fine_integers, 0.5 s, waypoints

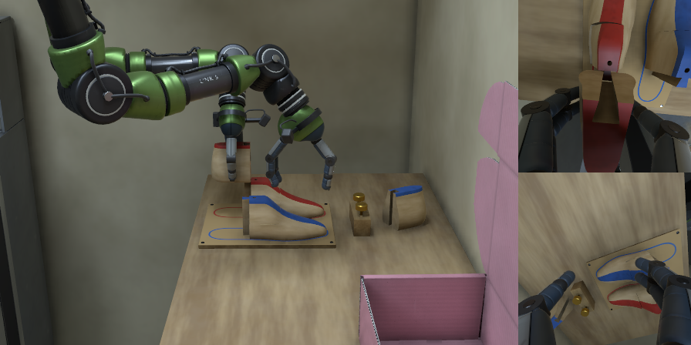R 546 -78 162, 0 0 -100, -88 47 0, 85, tips 0 -52 146, 12 51 147, -12 51 146. L 440 142 120, 0 3 -100, -21 -98 -3, 54, tips 0 36 145, 12 -36 147, -12 -35 147. Base. Camera 230 -1403 669, 16 93 -34, 98 -18 -2
54589,-7792,16234,-16131,26893,19,8535,0,-5156,14578,1151,5088,14660,-1151,5092,14633,44027,14213,11968,-30956,3213,92,5443,0,3588,14452,1151,-3621,14661,-1152,-3509,14666,0,0,0

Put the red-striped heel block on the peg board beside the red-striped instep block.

54574,-7804,16249,-16114,26857,-75,8524,0,-5182,14576,1151,5121,14659,-1151,5102,14624,43998,14191,10764,-31060,3370,52,3989,0,1055,13744,1152,-1335,14162,-1152,-1320,14167,22,63,4
